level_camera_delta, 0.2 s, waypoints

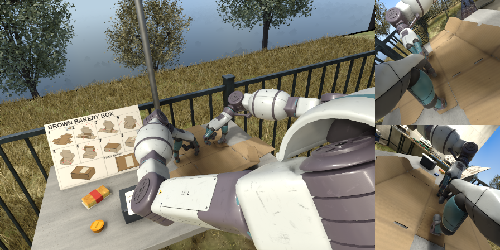R 65 696 1006, -24 96 -13, -85 -27 -44, 23, tips 24 28 133, 25 89 135, 9 55 93. L -72 699 931, 0 100 0, -90 0 -45, 53, tips 22 -8 153, 21 -108 155, 8 -54 93. Base. Camera 722, -5 49 87, 99 10 0

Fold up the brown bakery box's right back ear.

R502497504500500500499t500499501i500500500m500500500 L500517499499498501503t504501500i499495499m500500500 B500500500
